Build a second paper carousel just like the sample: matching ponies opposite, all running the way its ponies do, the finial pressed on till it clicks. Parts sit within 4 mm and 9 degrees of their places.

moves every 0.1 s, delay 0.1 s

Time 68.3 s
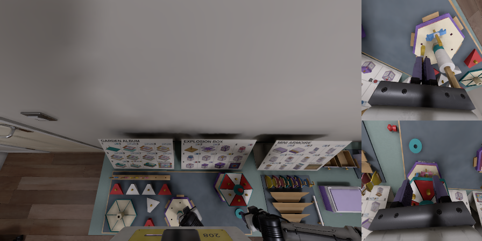C568 R588693203500600500403500474048e650594206 L515708200500600500414499449005e455637152 E500569

L499513500
L500513500
L500510500
L500508500
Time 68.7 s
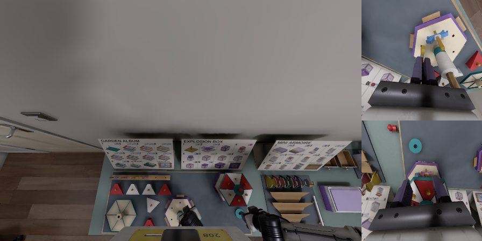C568 R588693203500600500403500474048e650594206 L515713200500600499414499449005e455638153 E500569

L500506500
L500504500
hold
hold
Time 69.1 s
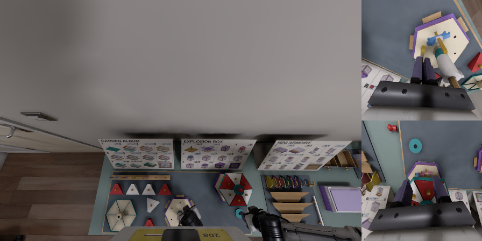C568 R588693203500600500403500474048e650594206 L515715200500600500414500449005e455638154 E500569

L500501500
hold
L500500500
hold
L500502500
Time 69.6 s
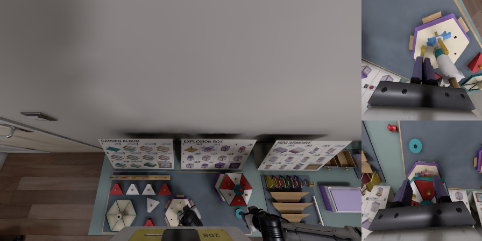C568 R588693203500600500403500474048e650594206 L515715200500600500414499449005e455638154 E500569

L500504500
L500505500
L500504500501501500519
hold
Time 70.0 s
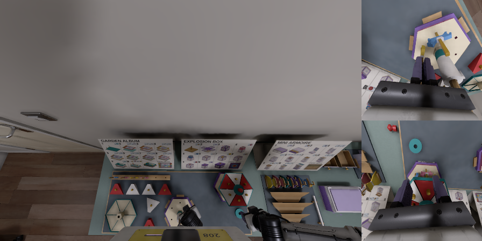C568 R588693203500600500403500474048e650594206 L515717200500600500414499449005e455639155 E500569

L499501500500500500500
hold
L500500500
hold
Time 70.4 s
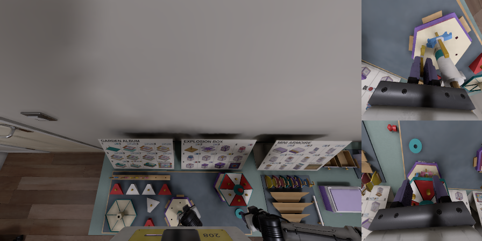C568 R588693203500600500403500474048e650594206 L515717200500600500414500450016e455639155 E500569

hold
L500496500e497501501
L500492500
L499484502500504500500
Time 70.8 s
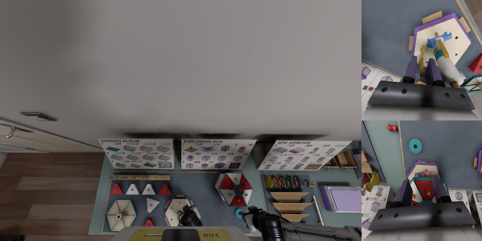C568 R588693203500600500403500474048e650594206 L515717200500600500414500450024e455639155 E500569

L497476506500508500500
L489469518500513500500
L481467531500518500504
L473472541500524500500e473517527
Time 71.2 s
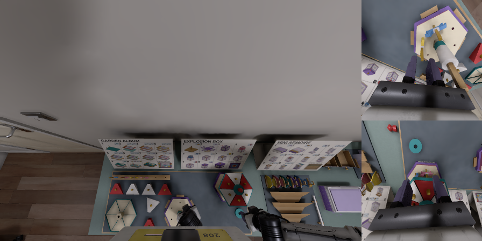C569 R588693203500600500403500474048e650594206 L513707203500600500408500460024e451639154 E500569

L467481546500528500500e466521538
L461490547500532500500e459520545
L456496545500536500500
L452500540500538500500
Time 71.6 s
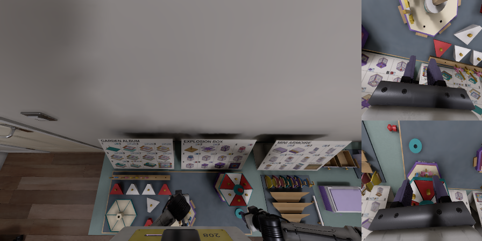C568 R588693203500600500403500474048e650594206 L500698222500600500400500499028e437647169 E500569

L448503534500538501500
L445507527500537501500
L443509521499536500500
L441511515499533500500
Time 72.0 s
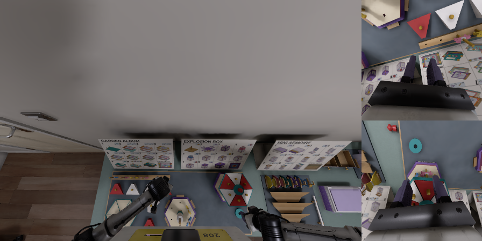C569 R585700203500600500403500474048e647601206 L474706236500600500415500553028e409654187 E500569

L441513509500529500500
L443515504500524500500
L448515501500519500500
L461513500500514500500
